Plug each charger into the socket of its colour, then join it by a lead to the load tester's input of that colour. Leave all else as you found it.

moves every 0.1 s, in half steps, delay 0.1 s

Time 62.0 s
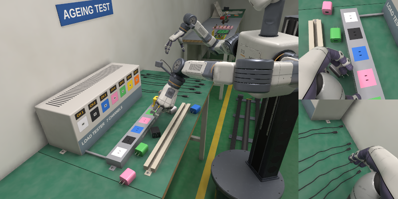C528 R539597599500600500401500484096t515488623i521606624m504606625r487607622l472604602e618603627 L500620453458578546534467588047t515484624i524422625m506422625r490460566l478460559e572557386

L497510478493540512500
L496512479493540512500
L497512478493538512500
L497512478493538512500
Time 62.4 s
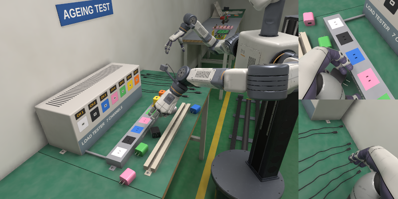C528 R539597599500600500401500484096t515488623i521606624m504606625r487607622l472604602e618603627 L500622449465577553559475577047t515484624i524422625m506422625r490460566l478460559e578559378

L497510478491540511500
L497510478491540511500
L494510478492540514500
L494510478493540512500
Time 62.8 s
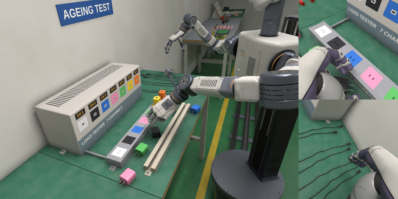C528 R539597599500600500401500484096t515488623i521606624m504606625r487607622l472604602e618603627 L500624445474578557579484559047t515484624i524422625m506422625r490460566l478460559e584562371

L496512479493540512500e525496481
L498512480493540512500
L498512480493540512500
L496518482493534509500
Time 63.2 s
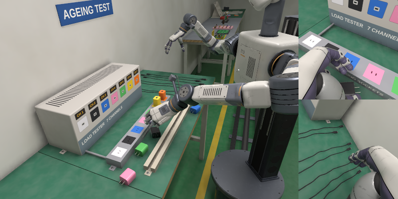C528 R539597599500600500401500484096t515488623i521606624m504606625r487607622l472604602e618603627 L499626441483579559593494536047t515484624i524422625m506422625r490460566l478460559e588562368

L497532485494524508500
L499534492496514505500
hold
hold
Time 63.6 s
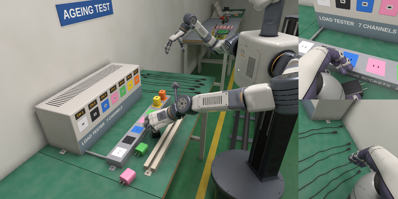C528 R539597599500600500401500484096t515488623i521606624m504606625r487607622l472604602e618603627 L499632438489581558598500518047t515484624i524422625m506422625r490460566l478460559e589562367

hold
L500518503
L499534504
L499544502
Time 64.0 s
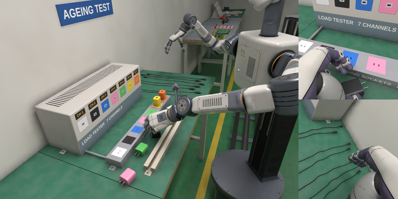C528 R539596599500600500401500484096t515488623i521606624m504606625r487607622l472604602e618603627 L499633438489581558598500518047t515484624i524422625m506422625r490460566l478460559e589563367

L499540502
L500532500
L500524500
L500514500
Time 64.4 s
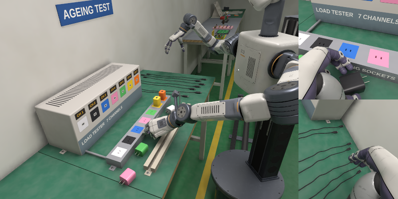C528 R539597599500600500401500484096t515488623i521606624m504606625r487607622l472604602e618603627 L499641439490581558598500518047t515484624i524422625m506422625r490460566l478460559e587569367

L500506500
hold
hold
Lt500494500i499504500m500505500
hold
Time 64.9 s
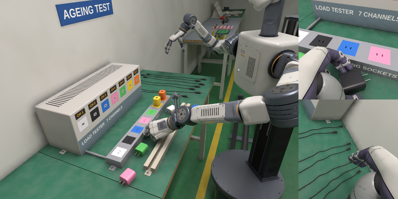C528 R539597599500600500401500484096t515488623i521606624m504606625r487607622l472604602e618603627 L499643438489581558598500518047t515484624i524422625m506422625r490460566l478460559e587571367

hold
Lt500496500i500504500m500505500
Lt500501500m500499500
Li500504500m500499500
Lt501489498m500505499r500500499l501500499
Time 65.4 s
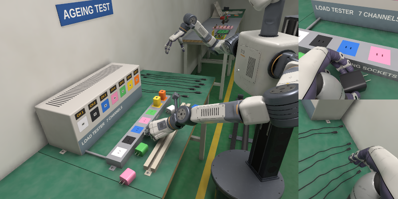C528 R539597599500600500401500484096t515488623i521606624m504606625r487607622l472604602e618603627 L499643438489581558598500518038t515480625i524427625m506426625r490460566l478460559e587571367

Lt502476494i499508499m500511497r500500497l500500498
Lt503467489i499513497m499515495l501500497
Lt502470490r500500497
Lt502470490i498516496m499516494r500500497l501499498
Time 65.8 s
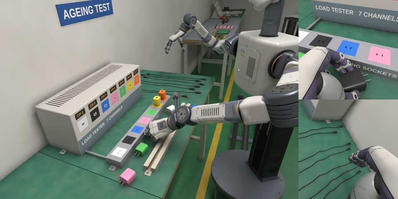C528 R539597599500600500401500484096t515488623i521606624m504606625r487607622l472604602e618603627 L499643438489581558598500518034t516476624i524428625m506427625r490460564l479460557e587571367

Lr500500497l500500498
Lr500500497l500500498
Lr500500497l500500498
L500490500
L500472500r500499497l500499498
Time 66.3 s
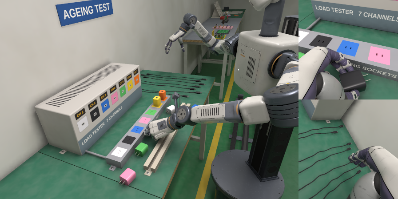C528 R539597599500600500401500484096t515488623i521606624m504606625r487607622l472604602e618603627 L499642439489581558598500518034t515477624i523428625m506428625r491460559l479460554e587571367

L498450499502498497500
L497436498505492494500
L495440496510486487500m500516495r499499499l500499498e507466501
L492460494513478480500e506482499
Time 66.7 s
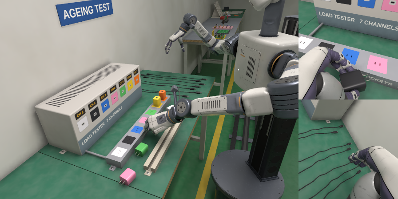C528 R539597599500600500401500484096t515488623i521606624m504606625r487607622l472604602e618603627 L498633438489580559598497521034t515477624i523428625m505428625r491459557l479459552e588565367

L489480491517474475500e496492505
L489490491520472475500r500498499e491494508
L488490493520472475500
L491490493520472475500
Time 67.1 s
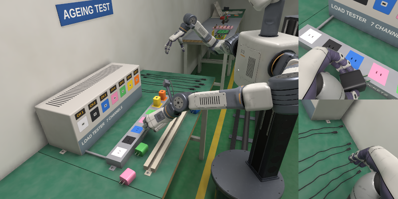C528 R539597599500600500401500484096t515488623i521606624m504606625r487607622l472604602e618603627 L497628437491574567591478536034t515477624i523428625m506428625r490458556l478458551e588562368

L491490493520472475500
L491492493520472475500
L489490491518474476500
L491490493517474475500
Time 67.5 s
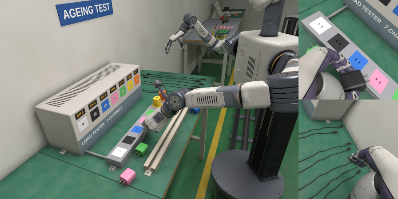C528 R539597599500600500401500484096t515488623i521606624m504606625r487607622l472604602e618603627 L495626436489566574577458548034t515477624i523428625m506428625r490457556l478458551e587562369

L492490491517472475500
L491490493520472475500
L489490491520472475500
L491492493520472475500
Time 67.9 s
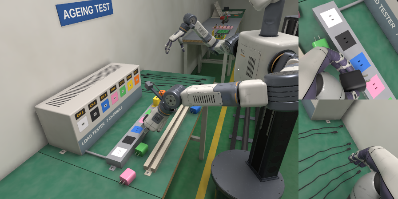C528 R539597599500600500401500484096t515488623i521606624m504606625r487607622l472604602e618603627 L493624434485558580559440554034t515477624i523428625m506428625r490457556l478458551e585561370

L491490493518472476500
L491490493518472476500
L491490493520472475500
L492490494520474475500
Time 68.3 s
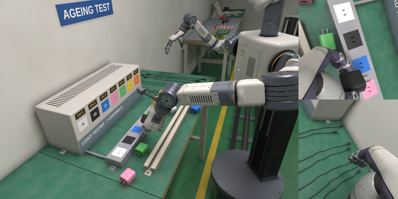C528 R539597599500600500401500484096t515488623i521606624m504606625r487607622l472604602e618603627 L490622433479550584537425555034t515477624i523428625m506428625r490457556l478458551e584562371

L492490494520474475500
L492490494518472476500
L492492494517472475500e489494511
L492490494517472475500e489494511
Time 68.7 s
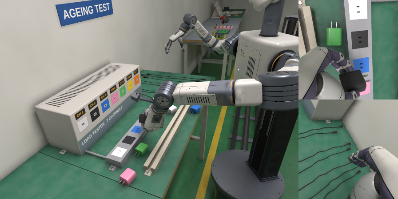C528 R539597599500600500401500484096t515488623i521606624m504606625r487607622l472604602e618603627 L488619432471543585513414549034t515477624i523428625m506428625r490457556l478458551e582562372

L491490493520472475500e490498510
L491492493520472475500t501471491
L492494494520474475500
L491494495520474475500
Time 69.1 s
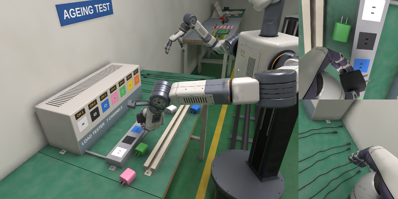C528 R539597599500600500401500484096t515488623i521606624m504606625r487607622l472604602e618603627 L486618430462539584490408537034t515477624i523428625m506428625r490457556l478458551e581561374

L491496495520472475500
L492498494518472476500
L492500494518472476500
L491500495520472475500
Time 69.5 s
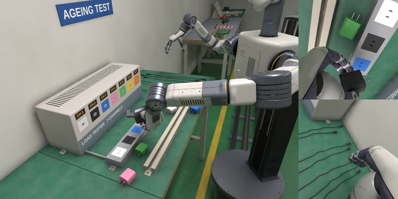C528 R539597599500600500401500484096t515488623i521606624m504606625r487607622l472604602e618603627 L484617429452535581469408521034t514477624i523428625m506428625r490457556l478458551e579563376

L491502495520472475500
L491504495518472476500
L492504494518472476500
L492504494520472475500
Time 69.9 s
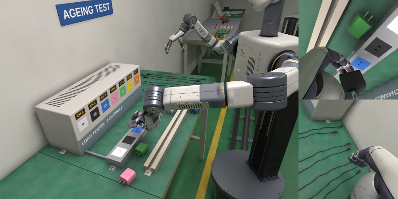C528 R539597599500600500401500484096t515488623i521606624m504606625r487607622l472604602e618603627 L482617428443534575451413502034t514477624i523428625m506428625r490457556l478458551e577565377

L492504497520472475500
L492504497520474475500
L491502495518474476500
L491502495518472476500
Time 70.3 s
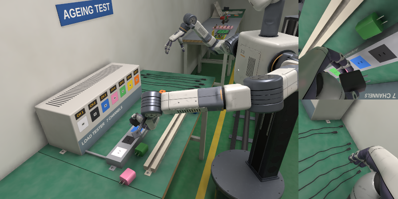C528 R539597599500600500401500484096t515488623i521606624m504606625r487607622l472604602e618603627 L480618427435534568438424480034t514477624i523428625m506428625r490457556l478458551e576567378

L491504495518472476500
L491504495520472475500e492504507
L491502495520472475500
L491502495518472476500
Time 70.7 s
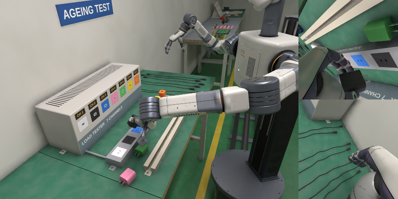C528 R539596599500600500401500484096t515488623i521606624m504606625r487607622l472604602e618603627 L478619426429538560433439459034t514477624i523428625m506428625r490457556l478458551e575569379

L491504495518472476500
L491504495518472476500
L490502497520472475500
L490502497520472475500
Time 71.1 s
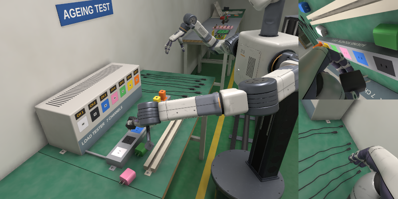C528 R539597599500600500401500484096t515488623i521606624m504606625r487607622l472604602e618603627 L476620424425543551434456439034t514477624i523428625m506428625r490457556l478458551e574570380

L490502497520474475500t503470490m500516494
L489502494518472476500
L489502494518472476500
L489502494518472476500
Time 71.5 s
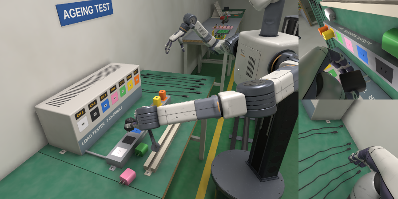C528 R539597599500600500401500484096t515488623i521606624m504606625r487607622l472604602e618603627 L474620423424549543441476423034t515477624i523428625m506428625r490457556l478458551e573572380

L491504495518474476500
L490506497518474476500
L492516497515478481500
L494532498510486487500
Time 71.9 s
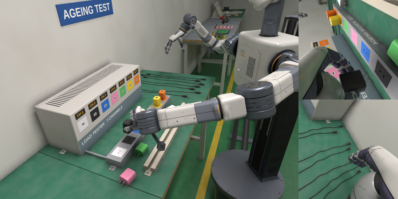C528 R539597599500600500401500484096t515488623i521606624m504606625r487607622l472604602e618603627 L472621422426557536454495411034t515477624i523428625m506428625r490457556l478458551e573573380

L498534499505492494500
L498520499
hold
hold
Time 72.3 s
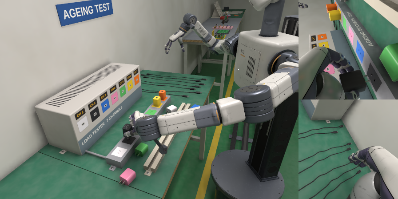C528 R539597599500600500401500484096t515488623i521606624m504606625r487607622l472604602e618603627 L472627422427559534458500409034t515477624i523428625m506428625r490457556l478458551e573577381

hold
L498506499501502498500
L497510498502504497500
L498512499
L498510499500502497500
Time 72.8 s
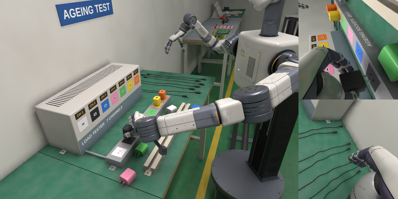C528 R539596599500600500401500484096t515488623i521606624m504606625r487607622l472604602e618603627 L472628422428559535457501410034t515477624i523428625m506428625r490457556l478458551e572578382

L500512500
L500510500
hold
L500502500t504470490
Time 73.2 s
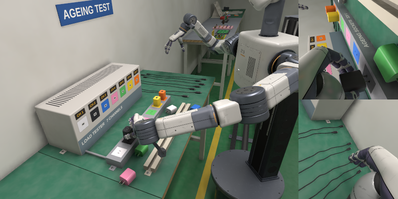C528 R539597599500600500401500484096t515488623i521606624m504606625r487607622l472604602e618603627 L471630422429560536457502410034t514477624i523428625m506428625r490457556l478458551e571579383

hold
hold
L500508500
L500516500
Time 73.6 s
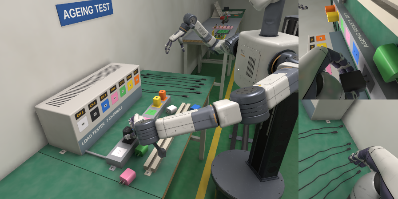C528 R539596599500600500401500484096t515488623i521606624m504606625r487607622l472604602e618603627 L471630422428560536457502410034t515477624i523428625m506428625r490457556l478458551e571579383

L500520500
L500524500
hold
L497516500
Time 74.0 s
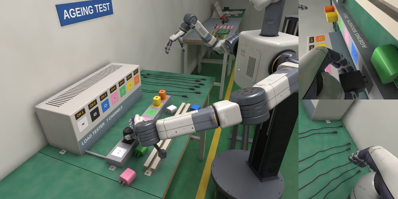C528 R539596599500600500401500484096t515488623i521606624m504606625r487607622l472604602e618603627 L472632422428560536457502410034t514477624i523428625m506428625r490457556l478458551e571580383

hold
Lt506470491
hold
L500510500t503485497i499508498m500508498
L502504501t499500500i500500501m500501500
L503500502t500502500i500498500m500498500
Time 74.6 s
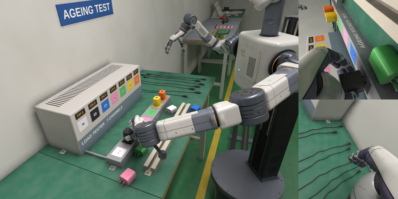C528 R539596599500600500401500484096t515488623i521606624m504606625r487607622l472604602e618603627 L472632422428560536457502410034t514477624i523429625m506428625r490457556l478458551e571581383

Lt500503500i500495500m500495500
L502492501501498498500t501510500i500489500m500489500r500501502l500501501
L500476500502494497500t502510500i500492500m500492500r500503503l501503503
L500466500503486490500t502508500i501495500m500496500r500502506l501502505
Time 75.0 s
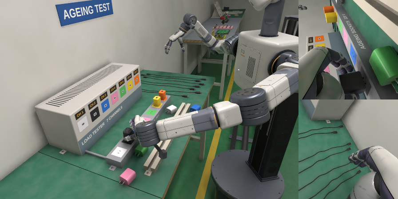C528 R539597599500600500401500484096t515488623i521606624m504606625r487607622l472604602e618603627 L472632422429560536457502410044t513482624i523423625m506423625r490457556l478458551e571580383

L499470502504478482500t501502500r500501504l500501504e510462490
L499478504504474478500t500499500r500500503l500500503
L498482503504472478500t500498500r500500502l500500503
L499480502506470477500r500500502
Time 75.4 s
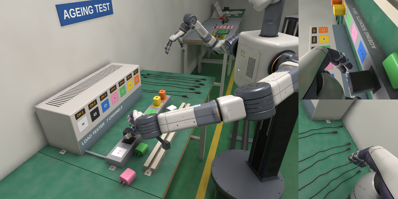C528 R539597599500600500401500484096t515488623i521606624m504606625r487607622l472604602e618603627 L472626422431566528469508405056t515489624i524418625m506419625r490459562l478461556e573574381

L499482502504470475500r500500502
L499482502504472475500r500500502l500500502
L498484503504472478500r500500502
L498484503503476480500r500500502
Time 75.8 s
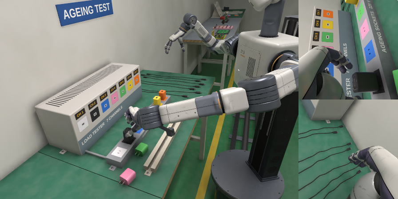C528 R539596599500600500401500484096t515488623i521606624m504606625r487607622l472604602e618603627 L472623422438577517490514402054t515488624i524418625m506419625r490460564l478461558e574567380

L499486502502480484500l501500501
L498490499503486490500
L500498500
hold
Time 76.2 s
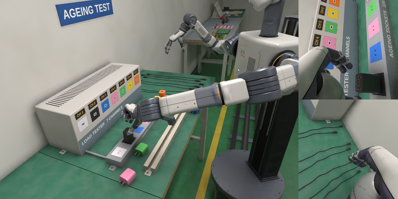C528 R539597599500600500401500484096t515488623i521606624m504606625r487607622l472604602e618603627 L472621422445583511506517402054t515488624i524418625m506419625r490460566l479461560e574562381

hold
hold
L499500502501494493500t500494500i500506500m500506500
L497500500501486488500t500488500i500512500m500512500
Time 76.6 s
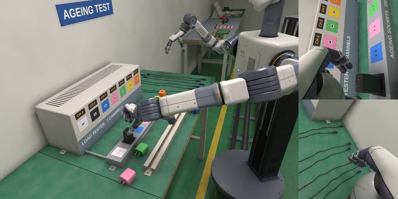C528 R539597599500600500401500484096t515488623i521606624m504606625r487607622l472604602e618603627 L472621422446583511507517402054t515488624i524418625m506419625r490460566l479461560e574562381

L496498502502478481500t500488500i500512500m500512500
L496500502504474478500t500489500i500513500m500512500e493484512
L493498502504472475500t500490500i500513500m500512500
L493500502504470475500t500490500i500506500m500510500e490490515
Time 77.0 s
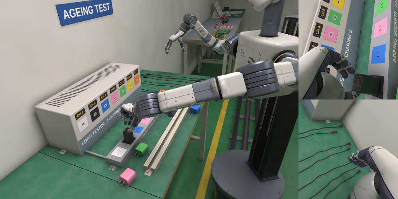C528 R539596599500600500401500484096t515488623i521606624m504606625r487607622l472604602e618603627 L471621422456589505524517405026t515475625i524433626m506433625r490460566l479461560e573559384

L493500502504470475500t500496500i500506500m500505500
L494500501504470475500t500496500m500503500e489494517
L494498501504470475500t500496499i499504499m500502499
L493498502504470475500t501485495i498508497m500508497r500500498l500500498e490496520
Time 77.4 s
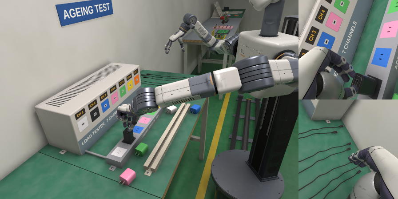C528 R539597599500600500401500484096t515488623i521606624m504606625r487607622l472604602e618603627 L471621422471596500545514412012t515468625i524441626m506441625r490460566l479461560e571557387

L493500502503470477500t500495498i499503499m500503499r500501500l500500499
L494502501504470475500t501489496i499505498m500505498r500500498l500500498e487502520
L494500501504470475500t499508503i501496502m500496502r500500501l500500501
L494502501504472478500t500500501i501500500m500499500r500499500l501500500e488506519
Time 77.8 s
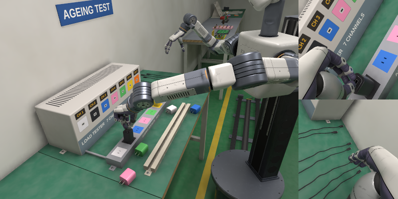C528 R539596599500600500401500484096t515488623i521606624m504606625r487607622l472604602e618603627 L470621422487599499564507423000t516457621i522446624m506446623r490460565l479461558e568556391

L494502501504476482500t499507503i501496502m500495502r500500502l500500501
L496502499503482487500t500503501r500500501e491508511
L497508500502490491500i500497501m500498501
L500518500i500499500e496518499
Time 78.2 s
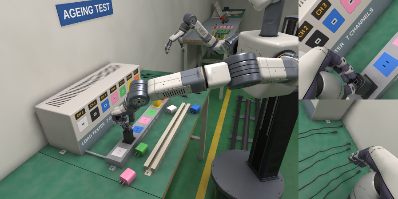C528 R539597599500600500401500484096t515488623i521606624m504606625r487607622l472604602e618603627 L470622422499600500575501434006t515464624i524442626m506442625r490460566l479461559e566557395

L502524501e497520495
L500524500e499522492
L501530498e497522495
L500538497e498524496
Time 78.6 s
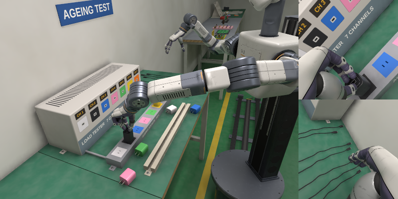C528 R539596599500600500401500484096t515488623i521606624m504606625r487607622l472604602e618603627 L470624423499600501576501435007t515465624i523442625m506443625r490460566l479461559e565560394

L500546497e497522498
L500552497m501498501e497522498
Le497520498
L501546498i501498500
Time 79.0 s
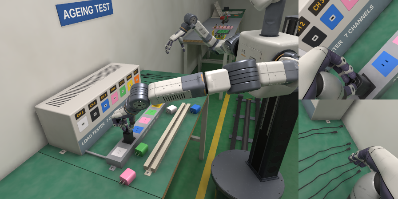C528 R540596599500600500401500484096t515488623i521606624m504606625r487607622l472604602e618603627 L470625423498600501576502435007t515464624i523442625m506442625r490460566l479461559e565562394

hold
hold
L500518500t501502501
L500490500t501498500i499501500m499502499
L500464500t501492498i499504499m499505498r500500497l500500498
